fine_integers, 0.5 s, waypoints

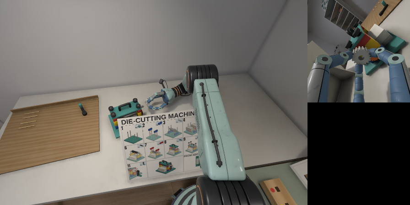R 477 -169 101, 21 97 -9, 7 -10 -99, 31, tips 0 -22 145, 27 15 147, -15 9 146. Base. Head -39 48. Camera 34 160 721, 52 -42 -74, -63 -78 0
47750,-16943,10082,-16583,1025,-2283,3098,0,-2151,14547,2739,1538,14692,-1481,939,14601,0,0,0,-6803,8375

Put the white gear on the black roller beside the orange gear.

47941,-16693,8685,-16156,1332,-2095,1577,100,-1058,14050,844,139,13795,-480,803,14228,10,8,0,-6778,8381
